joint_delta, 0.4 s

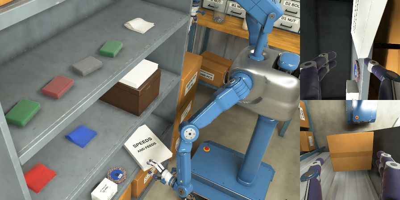R joints 161 0 81 0 -79 -90, 547 -225 579, 0 0 -100, 0 100 0, 126, tips 0 -75 146, 12 74 147, -12 74 147. L joints 44 42 57 -40 109 19, 386 534 59, 98 -16 -7, -7 2 -100, 68, tips 0 44 146, 12 -41 146, -12 -41 146. Torso joints 641. Camera -98 1558 1492, 35 -69 -64, -87 -49 6

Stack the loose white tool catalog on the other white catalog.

L388408402636495514501t500500500i500500500m500500500
